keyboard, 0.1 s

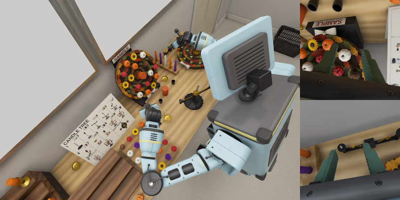R 80 984 1039, -53 71 46, 66 1 75, 48. L -117 910 421, -26 77 58, -91 0 -41, 45. Base. Camera 1113, -9 88 46, 99 11 0

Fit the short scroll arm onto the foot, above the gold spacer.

B 10 -2 0.8
